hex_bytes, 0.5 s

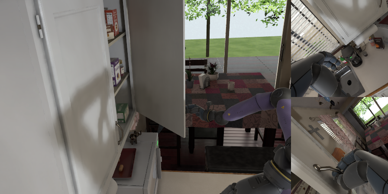R 161 591 1207, -99 10 8, 9 5 99, 0, tips 17 36 105, 26 42 105, 7 42 105. L 205 495 456, 0 100 0, 100 0 -4, 83, tips 17 11 104, 26 -92 107, 7 -92 107. Camera 2147, -2 38 92, 100 6 0

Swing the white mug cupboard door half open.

7F784D77C7F47F6802D547FE76781680089D81280089D8127F77FE800800800800000800800800800800800800800800
